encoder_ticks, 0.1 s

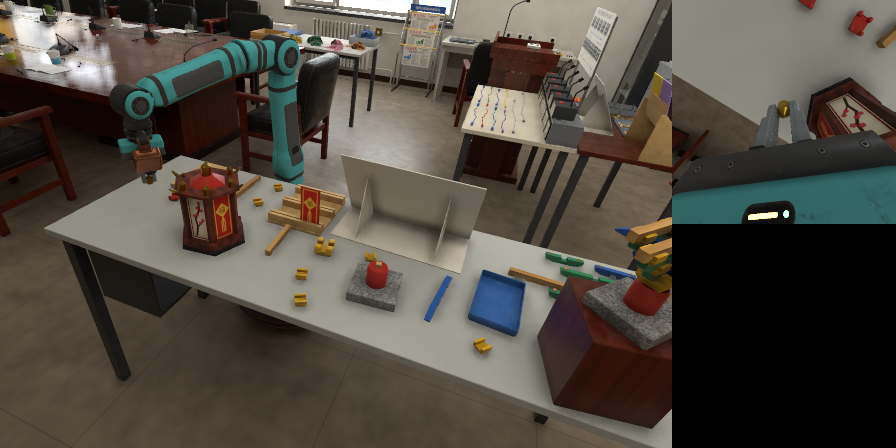R joints 35 0 101 0 79 -69, 545 -343 950, 0 0 -100, -56 83 0, 17. Camera 1557 223 1518, -83 0 -56, -5 100 7
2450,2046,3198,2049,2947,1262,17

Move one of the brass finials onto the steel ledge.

2457,2056,3238,2050,2899,1392,0
